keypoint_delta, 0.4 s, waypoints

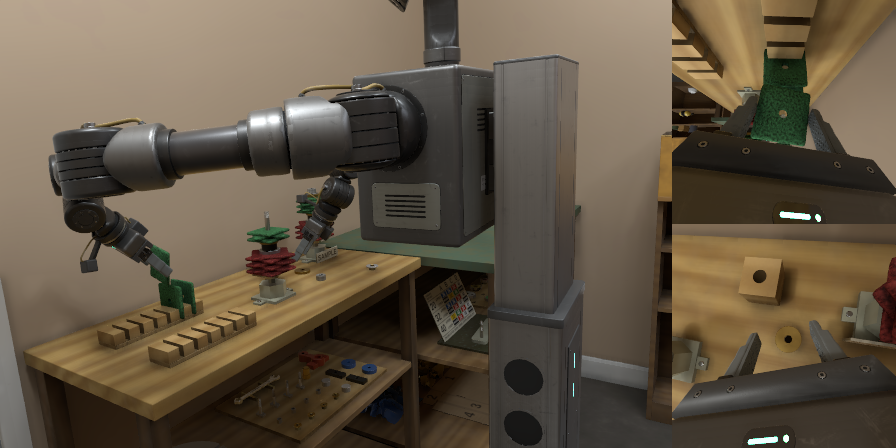R -123 360 1457, -56 82 14, 24 0 97, 68. L -411 279 1100, 36 72 59, -73 -18 66, 72. Base. Camera 418, -1 19 98, 100 6 0

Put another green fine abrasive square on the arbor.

R500500500 L575423527518466518412541505 B500500500
